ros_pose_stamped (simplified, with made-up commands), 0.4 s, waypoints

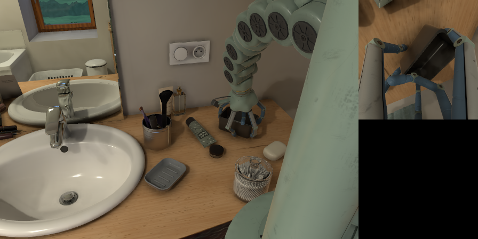R 637 -183 895, 29 -30 -91, 41 -82 40, 81, tips 0 -53 191, 89 -29 192, -23 -32 116, -28 39 196, -46 -15 196. Camera -141 237 1488, 81 -18 -56, -22 -98 0
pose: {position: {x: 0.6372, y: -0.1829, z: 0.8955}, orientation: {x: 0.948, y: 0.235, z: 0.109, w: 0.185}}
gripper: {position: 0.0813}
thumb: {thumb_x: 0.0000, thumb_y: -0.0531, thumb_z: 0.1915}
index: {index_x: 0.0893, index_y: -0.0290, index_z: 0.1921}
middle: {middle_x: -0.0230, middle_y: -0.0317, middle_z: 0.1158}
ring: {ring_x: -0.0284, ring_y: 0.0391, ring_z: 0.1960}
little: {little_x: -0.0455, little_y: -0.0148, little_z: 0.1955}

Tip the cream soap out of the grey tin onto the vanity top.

pose: {position: {x: 0.6372, y: -0.1829, z: 0.8935}, orientation: {x: 0.948, y: 0.236, z: 0.110, w: 0.185}}
gripper: {position: 0.0675}
thumb: {thumb_x: 0.0000, thumb_y: -0.0536, thumb_z: 0.1920}
index: {index_x: 0.0824, index_y: -0.0266, index_z: 0.1940}
middle: {middle_x: -0.0228, middle_y: -0.0316, middle_z: 0.1160}
ring: {ring_x: -0.0284, ring_y: 0.0401, ring_z: 0.1954}
little: {little_x: -0.0446, little_y: -0.0148, little_z: 0.1949}
